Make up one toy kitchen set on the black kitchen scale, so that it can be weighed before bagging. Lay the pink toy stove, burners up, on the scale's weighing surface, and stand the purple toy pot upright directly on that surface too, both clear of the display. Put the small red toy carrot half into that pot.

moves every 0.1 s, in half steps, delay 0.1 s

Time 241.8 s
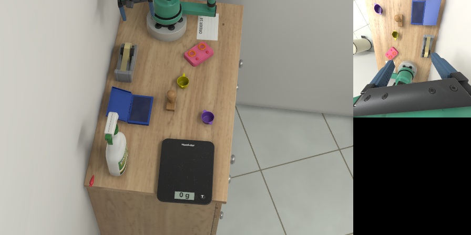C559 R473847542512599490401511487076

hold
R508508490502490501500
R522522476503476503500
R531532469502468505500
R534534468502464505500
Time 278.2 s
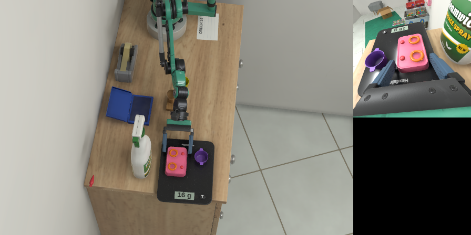C559 R502914460493550414400500508070

R500500500500500500496
R500500500500500500496
R500500500500500500496
hold
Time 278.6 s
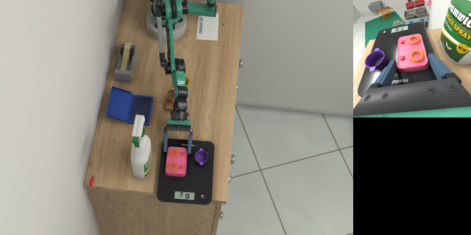C559 R502914460493550414400500508065

R500490504500500500496
R501472509
R502456518500500500505
R502446529
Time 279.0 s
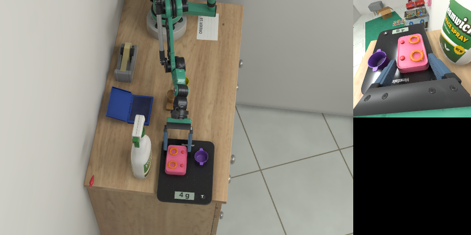C559 R502912461493550414400500508064

R501454526
R499480513
R501496503
hold
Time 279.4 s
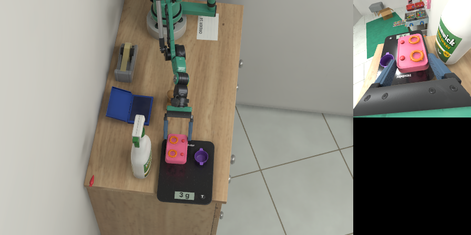C559 R502903466493550414400500508064

R500500500
R498494510500504496500
R496488528498510484500
R494484538497514475500
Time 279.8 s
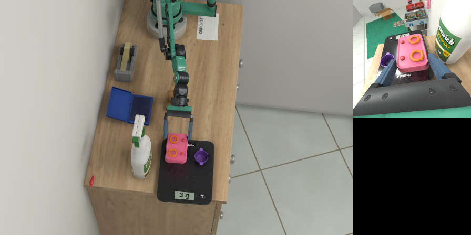C559 R502903467493550414400501509064

R494484538496516473500
R495484536494516470500
R495484535495518468500
R494486532495518468500
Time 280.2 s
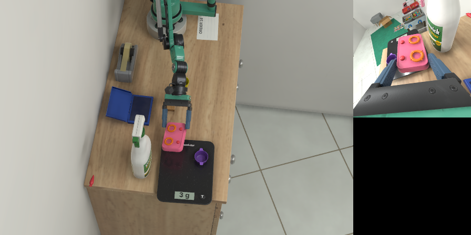C559 R501899475494549413405522520064

R494488532495518468500
R494488528496518471500
R492488527495518468500
R490490526495518468500
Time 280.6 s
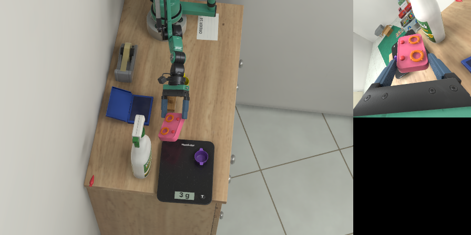C559 R500896482493548413416545531064

R488490525494518470500
R487492523494518470500
R484492520496520471500
R481494516496520471500
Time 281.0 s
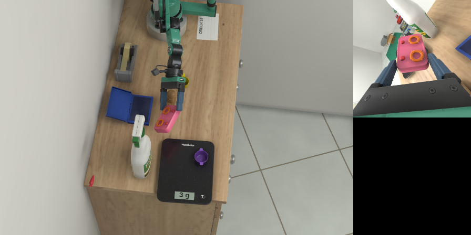C559 R497894487492546412435564540064

R477496515494520470500
R476498512494520472500
R476500506494520472500
R476500501494522472500
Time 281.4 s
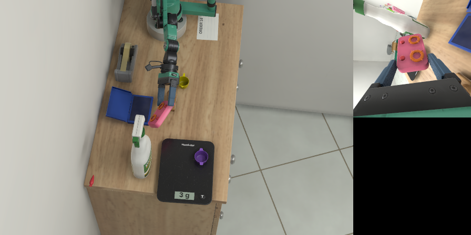C559 R492893491489545412457578545064

R475502499494522472500
R473502498494522472500
R475502499494520472500
R475502497492520471500
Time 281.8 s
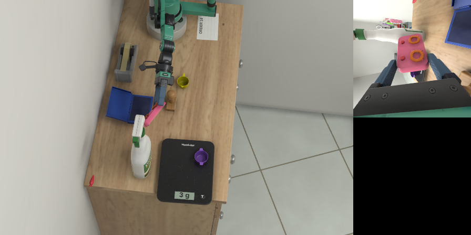C559 R487893491484544412483587547064

R475502497492522471500
R474502496492522471500
R475500497491520473500
R476500495491520473500
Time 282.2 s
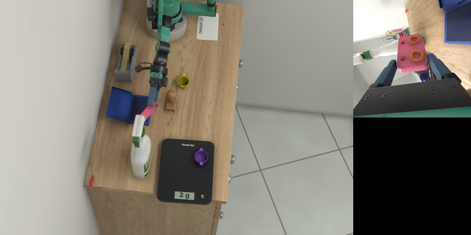C559 R481894490480543412510590542064

R474500494490520470500
R476498495489520472500
R475498497489520472500
R474498494489520472500
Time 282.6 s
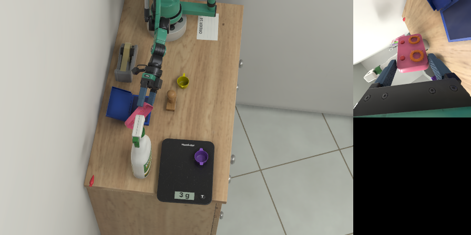C559 R476894489476542412536588532064

R475498493489520472500
R476500491490520470500
R476500489490518470500
R475500486487518472500
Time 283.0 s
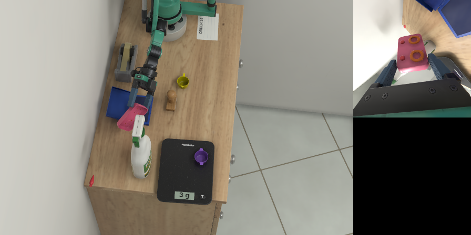C559 R470893487472541413558579518064

R478500485487518472500
R479502483487518472500
R479502481487518472500
R478502479486518471500
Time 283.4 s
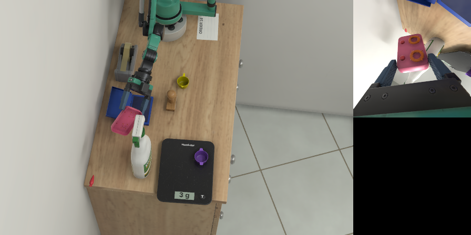C559 R465893484469540414575566503064

R480504479486516471500
R481504478486516471500
R481504476487516472500
R480504473486516471500
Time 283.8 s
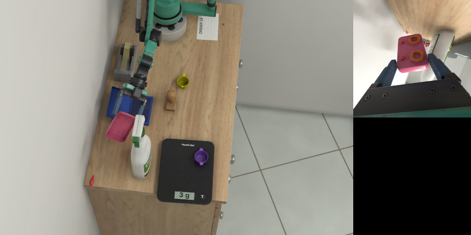C559 R461894479466538414588546486064

R480506473486514471500
R481506471486514471500
R482506469486514471500
R479506466486514471500
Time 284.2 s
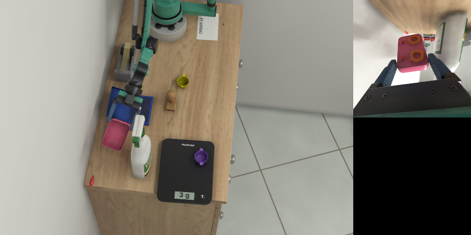C559 R457895473465537414593523472064

R478508464486516471500
R475510458489512479500
R470510450494506489500
R475508458
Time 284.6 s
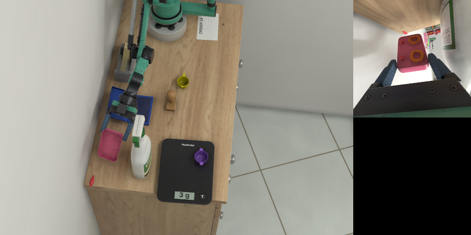C559 R452897464463536414592501461064

hold
hold
R500500500
hold
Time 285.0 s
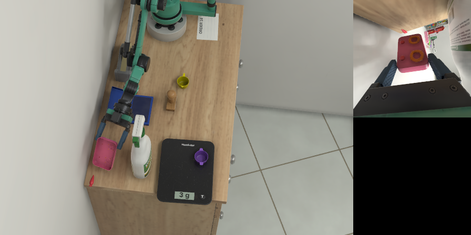C559 R449898459463535414592499460064

R497502490
R489504472502500501500
R481506454
R477508444
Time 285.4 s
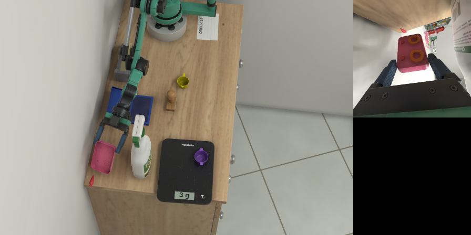C559 R447899454463536414592500460064

R477510444499500502500
R479512453
R487514467
R493516480
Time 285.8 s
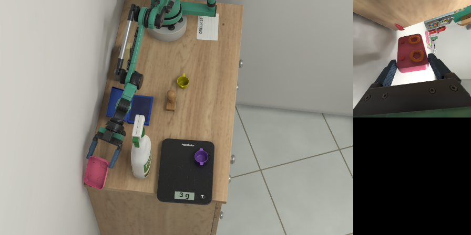C559 R443901443463536414592500460064

R496512488
R498506495
hold
hold
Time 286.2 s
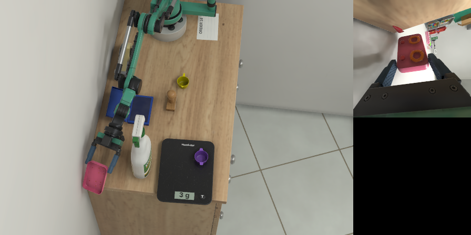C559 R442904441463535414592501460064

hold
R499504502
R499510502
R501510503
R502508505
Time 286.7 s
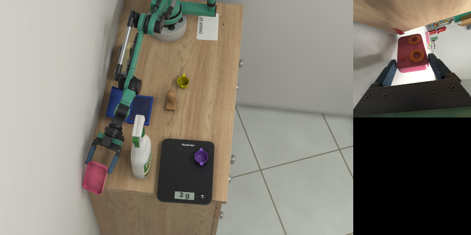C559 R442905441463535414592501460064

R503504508
R505502510
R506500513
R506500513
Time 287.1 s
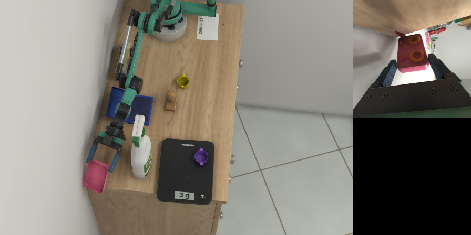C559 R443906443463535414592501460064

R507500516
R507500516
R509500516
R508500518
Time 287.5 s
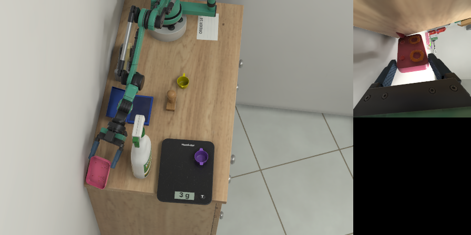C559 R444906447463535414592501460064

R508500518
R508500518
R508500518
R507500516
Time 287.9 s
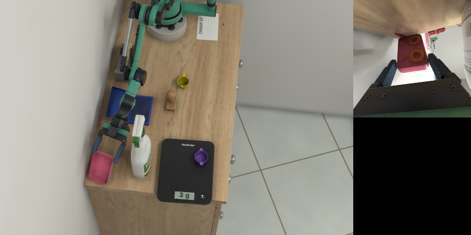C559 R446906451463535414592501460064

hold
hold
hold
R493500502
R487500506501500498500
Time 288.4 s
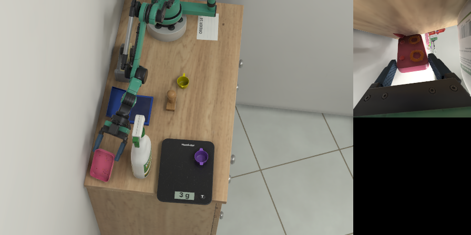C559 R447906452463535414592501460064

R488500508
R490500509
R498498512503502499500
R505498515505502498500
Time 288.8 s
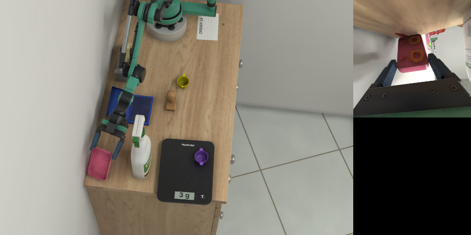C559 R444906454463536414592500460064

R509498516508502497500
R510496519510502495500
R513496522510502495500
R512496524510502495500
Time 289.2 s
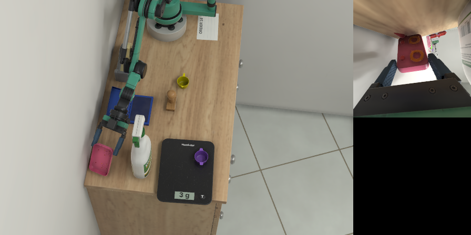C559 R446905458463542417591500459064

R512496524510502495500
R512498524510502495500
R513498522510502495500
R510498519508500497500
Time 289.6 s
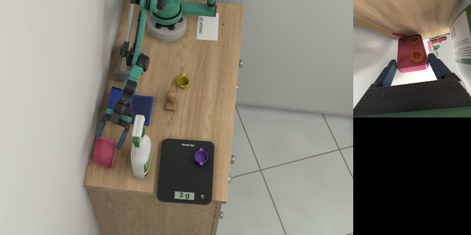C559 R448904463463549421590500457064

R506498511505500498500
hold
R500500500
hold
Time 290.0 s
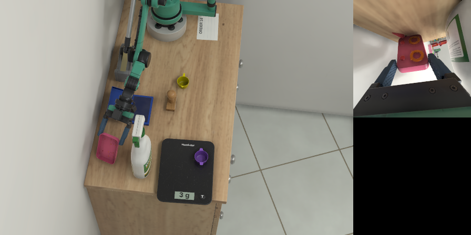C559 R450904466464553424590500457064

R502500501
R508500507501508498500
R513500516501514498500
R516498519503516499500
R518498520503518497500
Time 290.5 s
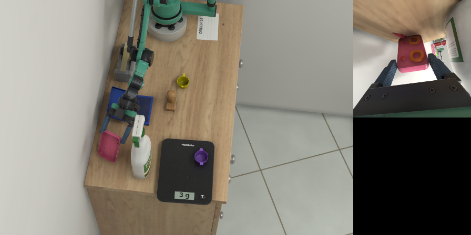C559 R452904468459554426587500451064

R522498521506518496500
R522498521506514496500
R522498521506514496500
R522498521508514497500
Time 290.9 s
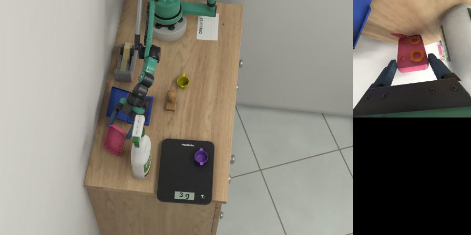C559 R456903473452558434581500441064

R521498519506512496500
R517500517504510495500
R509500510503506497500
hold
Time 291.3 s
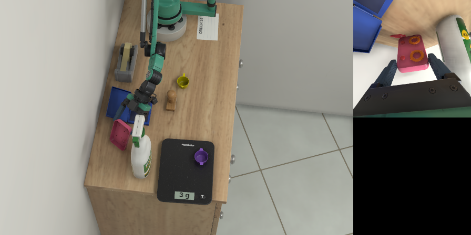C559 R460903477448562441575500434064

hold
R506484502505492504500
R512470502511484511500
R518476505513478516500
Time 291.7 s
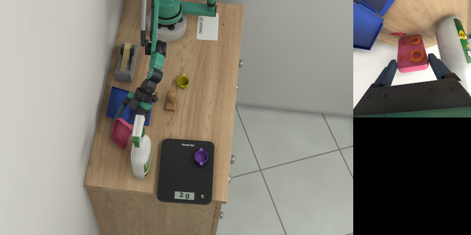C559 R461901477449563441578503437064

R521488506514472518500
R523496507514472518500
R523498507514472518500
R523500507514472520500
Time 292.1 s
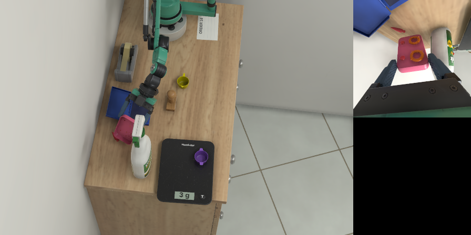C559 R466898478453562438587521455064

R521502506512472520500
R521500508512472520500
R521500508514474520500
R521498508514472520500
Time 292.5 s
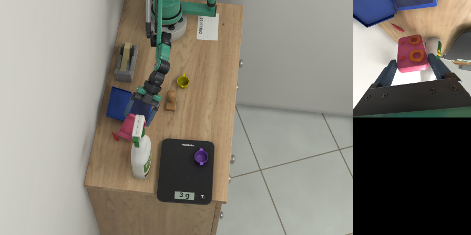C559 R470898480457561434590538476064

R519498507514472520500
R519498507511474521500
R519498507511474521500
R518498509511474521500
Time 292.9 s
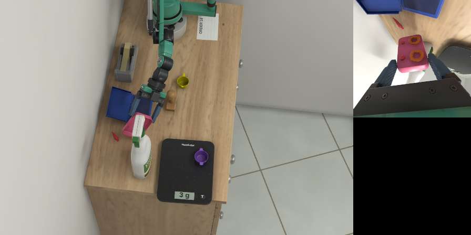C559 R474898482460561431586551496064

R518498509511472521500
R516496508511472521500
R516496508510474523500
R516496508510474523500
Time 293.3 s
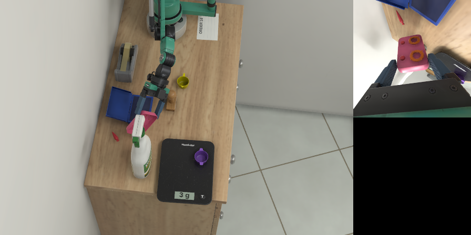C559 R478897484465560428572566520064

R517496506510474523500
R517496506510474523500
R517498506508474523500
R517498506508472523500
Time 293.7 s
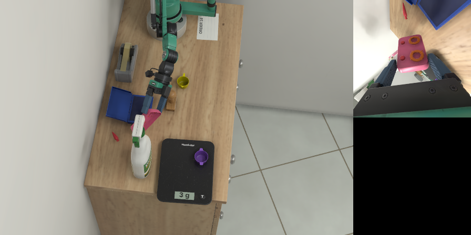C559 R482896486469560426554575538064

R517496506508474523500
R518496505508474524500
R518498503508474524500
R519500501508474524500
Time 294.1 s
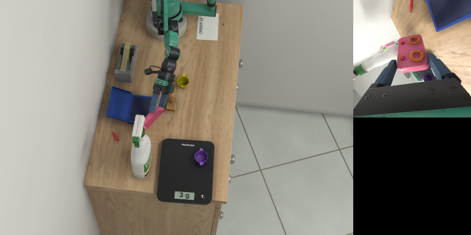C559 R486896487473559424530580551064

R517500500506474524500
R518498498506474524500
R519498496505474526500
R517500494505474526500
